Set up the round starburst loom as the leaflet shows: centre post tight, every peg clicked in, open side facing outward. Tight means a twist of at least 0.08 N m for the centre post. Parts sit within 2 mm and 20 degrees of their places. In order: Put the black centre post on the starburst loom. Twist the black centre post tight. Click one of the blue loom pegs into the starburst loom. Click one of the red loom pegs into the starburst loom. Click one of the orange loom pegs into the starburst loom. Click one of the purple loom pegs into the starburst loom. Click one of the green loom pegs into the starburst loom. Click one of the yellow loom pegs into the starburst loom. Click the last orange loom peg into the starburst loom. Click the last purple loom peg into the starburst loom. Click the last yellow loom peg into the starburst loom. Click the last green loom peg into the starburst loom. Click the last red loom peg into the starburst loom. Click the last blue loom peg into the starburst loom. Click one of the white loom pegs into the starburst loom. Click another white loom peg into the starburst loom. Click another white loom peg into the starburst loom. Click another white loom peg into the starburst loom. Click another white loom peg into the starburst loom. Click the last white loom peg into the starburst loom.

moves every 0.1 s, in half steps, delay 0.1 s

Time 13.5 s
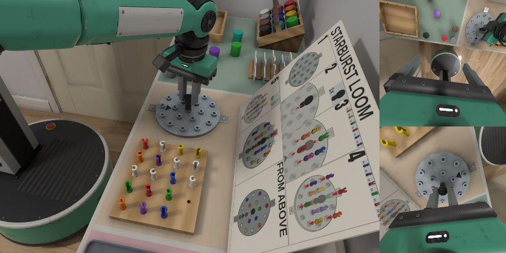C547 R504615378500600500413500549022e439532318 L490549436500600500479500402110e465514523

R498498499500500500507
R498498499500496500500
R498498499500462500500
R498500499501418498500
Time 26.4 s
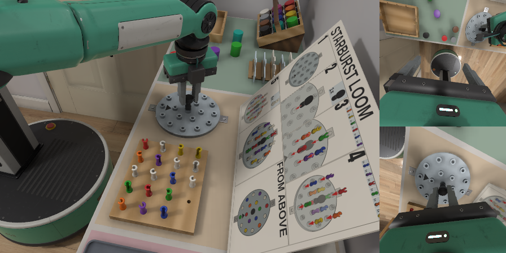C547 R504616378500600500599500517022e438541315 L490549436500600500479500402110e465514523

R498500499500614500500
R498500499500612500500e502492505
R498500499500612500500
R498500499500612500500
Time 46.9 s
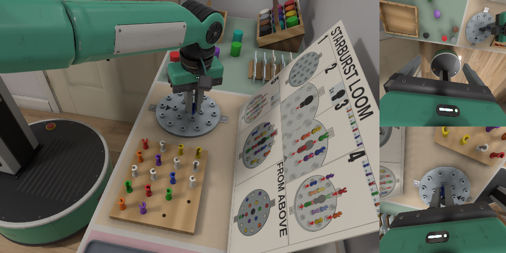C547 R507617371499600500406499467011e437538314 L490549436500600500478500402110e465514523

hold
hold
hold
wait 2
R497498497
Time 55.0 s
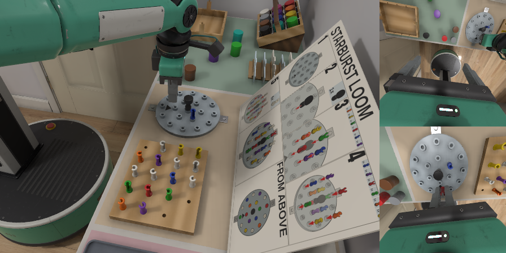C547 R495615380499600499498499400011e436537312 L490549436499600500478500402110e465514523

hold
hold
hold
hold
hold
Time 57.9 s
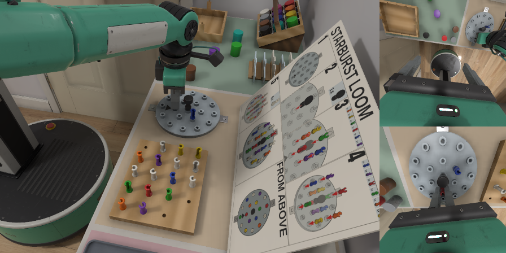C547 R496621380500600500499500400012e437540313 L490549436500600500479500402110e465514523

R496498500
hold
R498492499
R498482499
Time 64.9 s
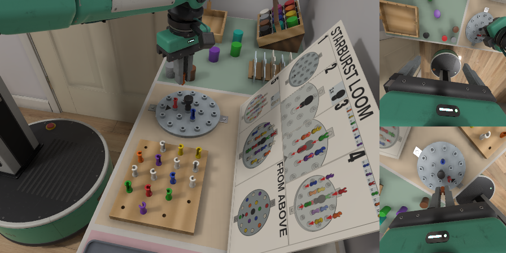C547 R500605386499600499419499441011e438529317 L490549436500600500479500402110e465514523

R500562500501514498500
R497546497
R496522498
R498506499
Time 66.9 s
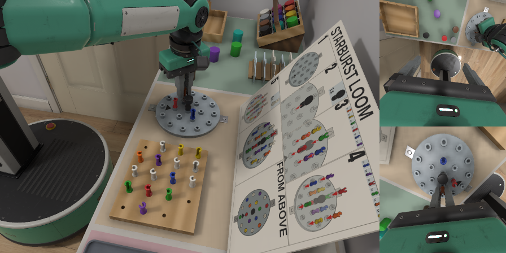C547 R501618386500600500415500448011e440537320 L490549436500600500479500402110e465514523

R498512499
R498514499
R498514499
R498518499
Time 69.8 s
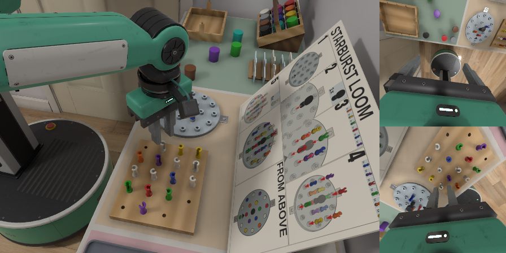C547 R489608335500600500428500431022e410532284 L490549436500600500479500402110e465514523

R471510382500490500500
R475518397498492499500
R482526433497494501500
R490526467499496502500
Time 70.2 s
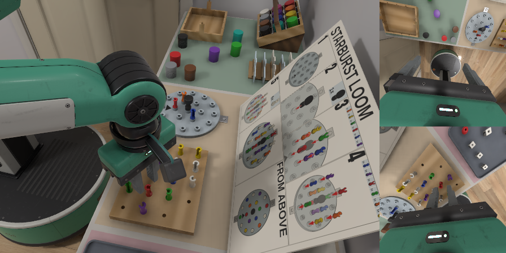C547 R484611311500600500433500426022e399534276 L489549436500600500479500402110e465514523

R497518492
R498504499
hold
hold
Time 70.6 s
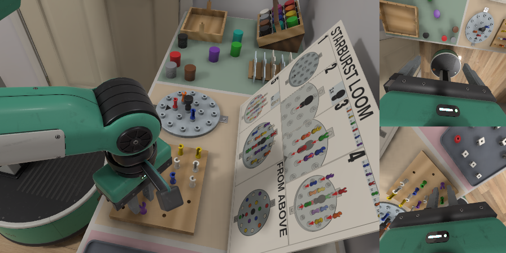C547 R483614309500600500434500425022e399535276 L490549436500600500479500402110e465514523

hold
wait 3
R500498504
R499498506
hold
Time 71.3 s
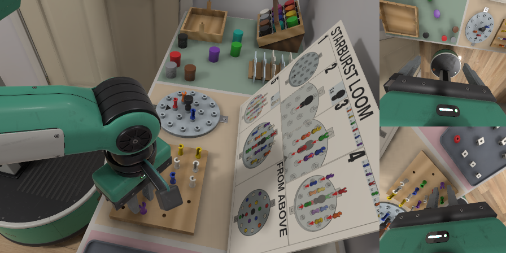C547 R483614309500600500434500425022e399535276 L489549436500600500479500402110e465514523

hold
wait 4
R497508501
R497518501
R498528499
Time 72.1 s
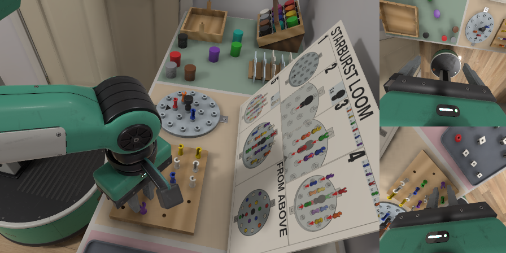C547 R483615309500600500434500425022e399535276 L490549436500600500479500402110e465514523

R500530500
R499524502
R497516501
R497506501
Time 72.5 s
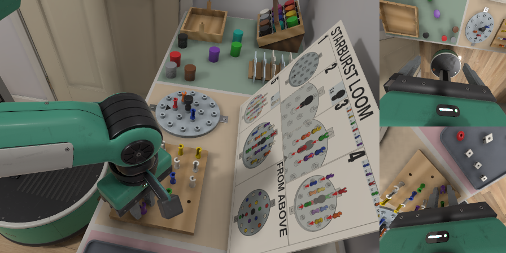C547 R483621309499600500434500425022e400538276 L490549436500600500479500402110e465514523

hold
hold
R499498502498498499478
hold
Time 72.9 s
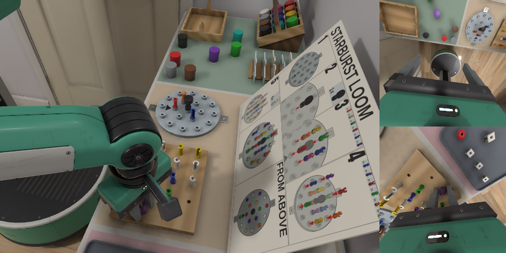C547 R483622309500600500434500425022e400539276 L489549436500600500479500402110e465514523

R499498502500500500500
hold
hold
hold
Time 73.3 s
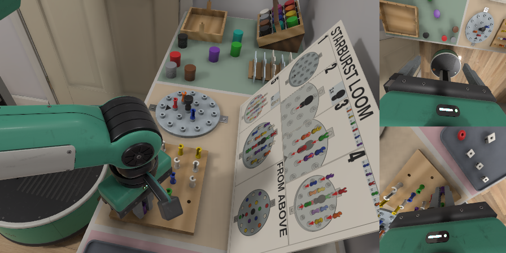C547 R483622309500600500434500425011e401539276 L490549436500600500479500402110e465514523

R497482501
R498464504501496498500
R499444506501478498500e499474502
R500440515500456500500
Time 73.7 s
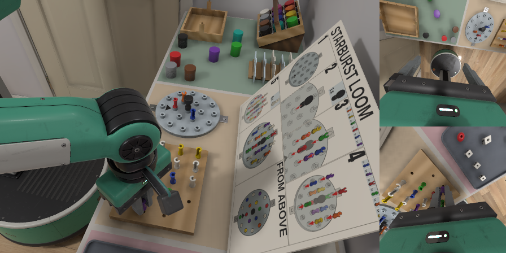C547 R483616309500600500439501421011e399536276 L489549436500600500479500402110e465514523

R510452546499438502500
R517474580499430502500
R524490609498424499500
R527496621501420498500
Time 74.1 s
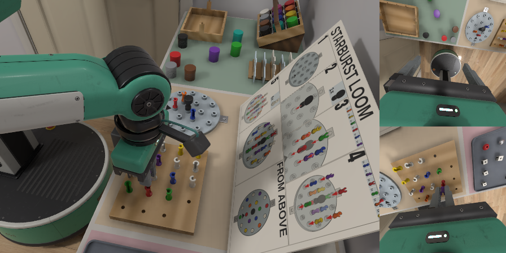C547 R487609324500600500484500401011e407533281 L490549436500600500479500402110e465514523

R529498628500416500500e578500561
R529498628500416500500e578498567
R529498628501420498500
R528502626501426498500
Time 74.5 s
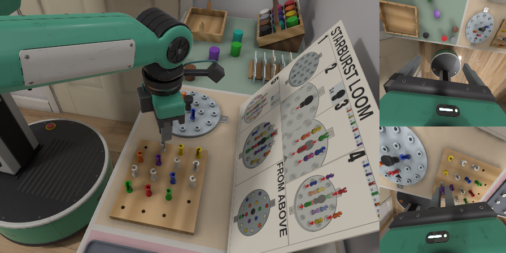C547 R493609351500600500543500410011e422533294 L490549436500600500479500402110e465514523

R525516616501434498500
R522530599500444500500
R512534562500468500500
R504532530501488498500
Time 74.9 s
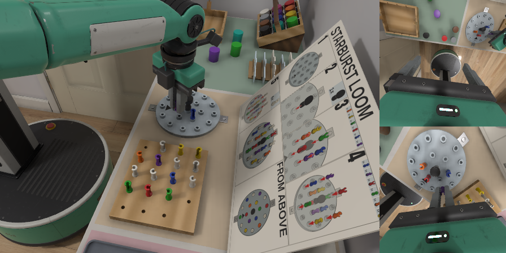C547 R498615371499600499575500434011e434537308 L490549436500600500479500402110e465514523

R499518506
R498506499
hold
hold
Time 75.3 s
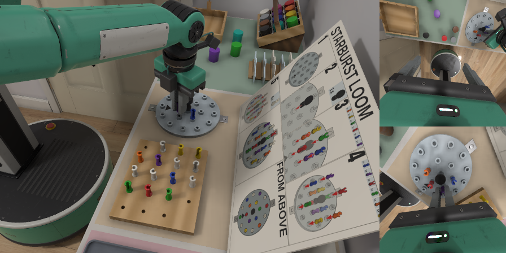C547 R498618372500600500575500434011e434539309 L490549436500600500479500402110e465514523

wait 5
R496498498
hold
hold
R498498499
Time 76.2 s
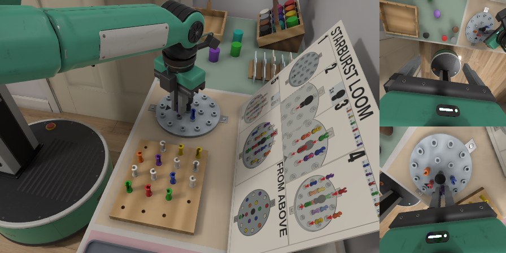C547 R498617372500600500575500434011e434539308 L490549436500600500479500402110e465514523

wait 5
R498502499
R498506499
R498510499
R497512501
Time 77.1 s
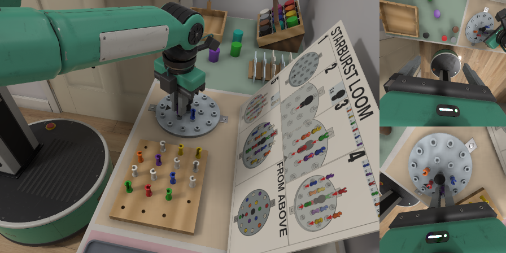C547 R498619372500600500575500434011e434540308 L490549436500600500479500402110e465514523

R497512501
R497514501
R498518499
R498520499
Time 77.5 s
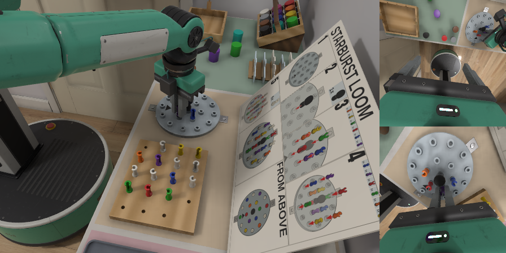C547 R498620372501600500575499434011e434540309 L489549436500600500479500402110e465514523

R498518499
hold
hold
R496504498
R496500498499500502511
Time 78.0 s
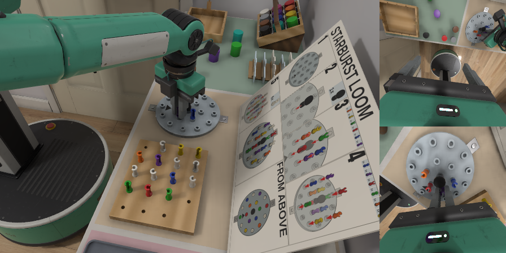C547 R498621372500600500575500434011e434541309 L490549436500600500479500402110e465514523

R496498498
R498498499500500500500
hold
R498494499
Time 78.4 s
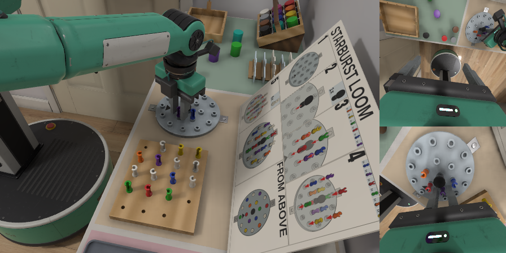C547 R498621372500600500575500434022e434541309 L490549436500600500479500402110e465514523

R498480499e501486503
R496464498
R492450492500492500500
R487446479500482500500
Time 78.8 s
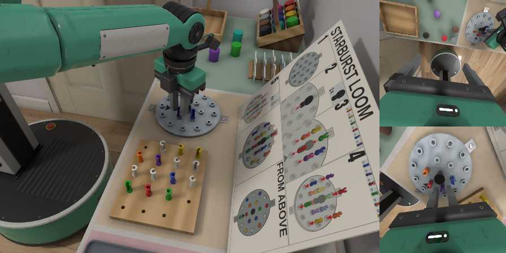C547 R498615371500600500576500436022e433537308 L490549436500600500479500402110e465514523

R474460449500476500500
R461476415500474500500
R450490390500472500500
R445496382500472500500
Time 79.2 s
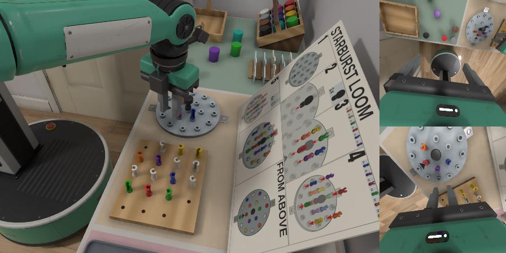C547 R492609359500600500586500449022e427534299 L490549436500600500479500402110e465514523

R443498376500472500500e415500421
R444500379500472500500e413500429
R448506385499476502500e417506440
R451514398499480502500e427512452
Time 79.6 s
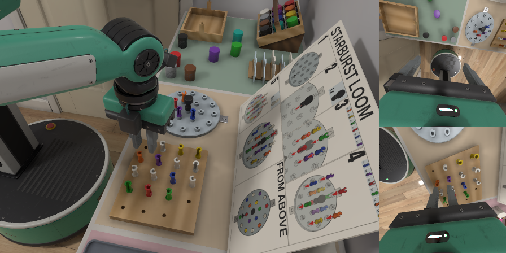C547 R479610330500600500595500469022e404534279 L489549436500600500479500402110e465514523

R468520429499484502500e455508474
R481522463500488500500e481508489
R492514488e495506498
R496504498498498499500e504504502
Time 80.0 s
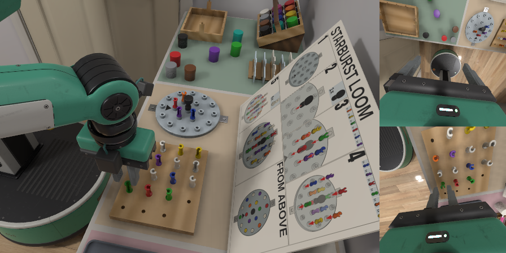C547 R475614320500600501598500478022e397536275 L490549436500600500479500402110e465514523

Re507502503
R499496502
hold
hold
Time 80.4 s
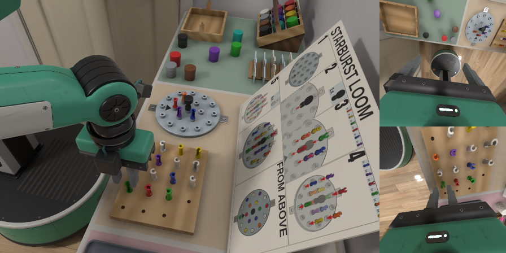C547 R475614319500600500598500478022e396536274 L490549436500600500479500402110e465514523

hold
hold
R498498504
hold
hold
R499498502
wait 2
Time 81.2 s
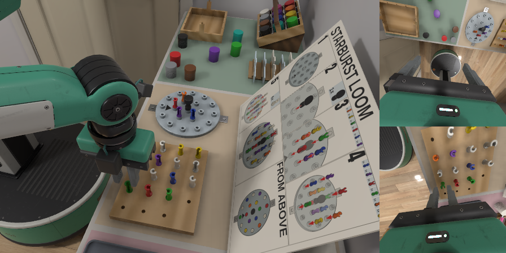C547 R475614320500600500598500478022e397536275 L490549436500600500479500402110e465514523

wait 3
R497506501
R497518501
R499528502
R499530502
R499524502
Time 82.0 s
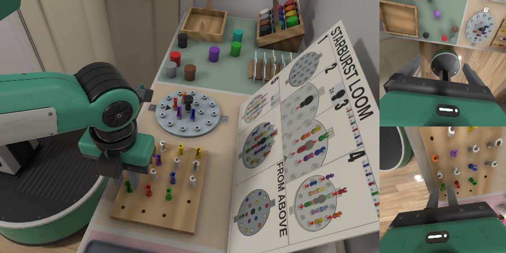C547 R475618320500600500598500478022e397537275 L489549436500600500479500402110e465514523

R498516499500500500500
hold
R497500501
R499498502500500500478
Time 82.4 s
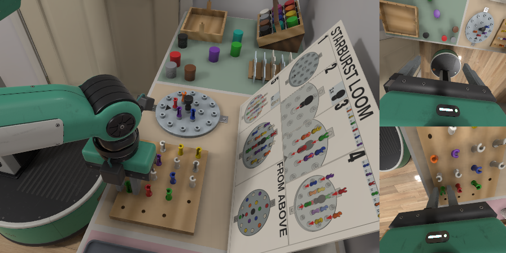C547 R475622320500600500598500478022e398539275 L490549436500600500479500402110e465514523

hold
R497498501
hold
hold
hold
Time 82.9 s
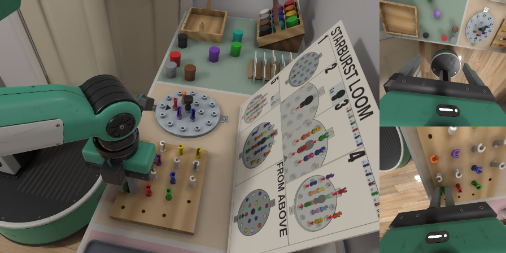C547 R475622320500600500598500478011e398539275 L490549436500600500479500402110e465514523

R499482502
R499464502500498500500
R503442508500484500500
R512430523500468500500
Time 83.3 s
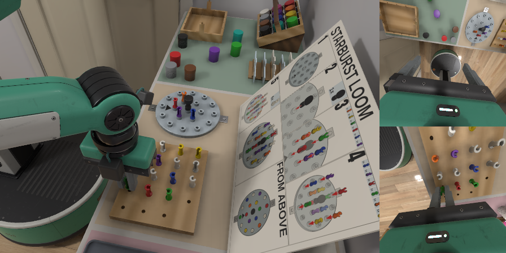C547 R475616320500600500598500483011e397537275 L490549436500600500479500402110e465514523

R531438553500454500500
R550460581500448500500e575480548
R562480602500442500500
R567490606498440499500
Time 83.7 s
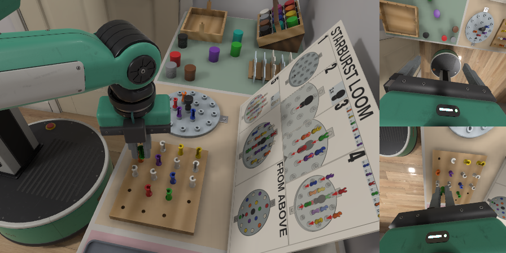C547 R483607332500600500599500514011e405533280 L489549436500600500479500402110e465514523

R568496609499436497500
R568498609501434498500
R568500609501436498500
R567498606501438498500
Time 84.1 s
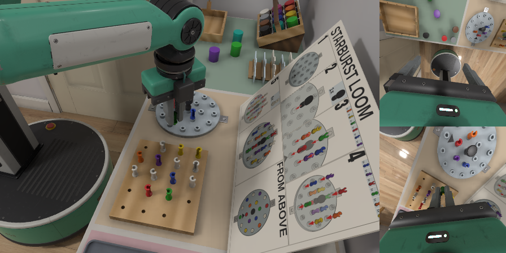C547 R500606358500600500578500562011e428535301 L490549436500600500479500402110e465514523

R561502599501440498500e568510598
R553510587501444498500
R536528557499452497500
R518544528499460497500
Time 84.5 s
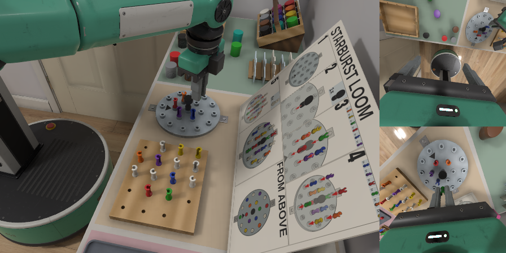C547 R511609376500600500547500588011e439538318 L490549436500600500478500402110e465514523

R506546507501476498500
R500536500
R496520498
hold
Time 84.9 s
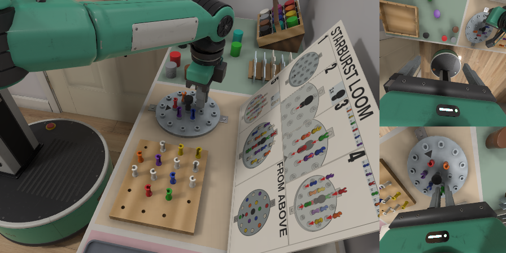C547 R512617377500600500537500593011e441542320 L490549436500600500479500402110e465514523

R498498499
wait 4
R496498498
hold
R497498497
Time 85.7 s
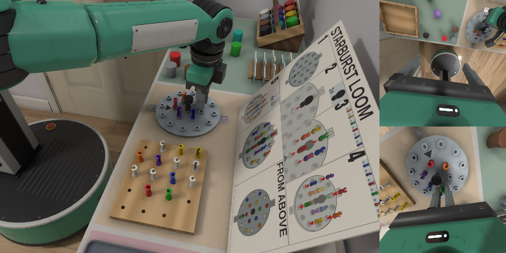C547 R512617377500600500538500593011e440542320 L490549436500600500479500402110e465514523

hold
hold
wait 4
R497504501
R498508499
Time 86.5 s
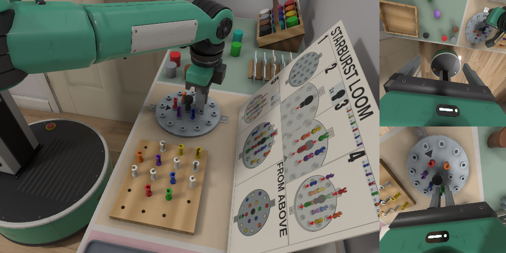C547 R512617377500600500538500593011e440542320 L490549436500600500479500402110e465514523

R498512499
R498512499
R496512498
R498514499
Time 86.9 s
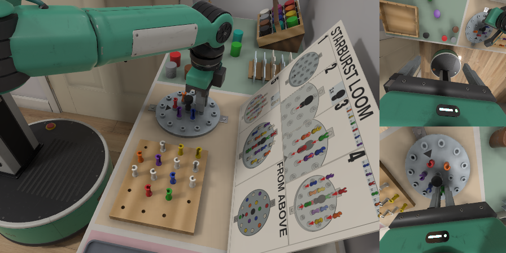C547 R512620377500600500538500593011e441544320 L490549436500600500479500402110e465514523

R498518499
R496522498
hold
hold
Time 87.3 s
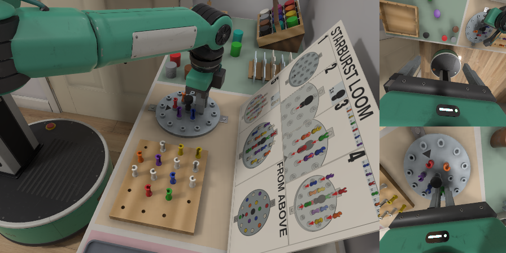C547 R512621377501600500538500593011e441545320 L489549436500600500479500402110e465514523

hold
R496506498
R496502498499500502511
R496500498
hold
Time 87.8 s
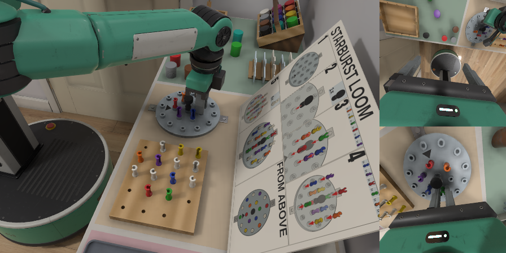C547 R512622377500600500537500593021e441545320 L490549436500600500479500402110e465514523

hold
R498494499
R498482499
R498466499
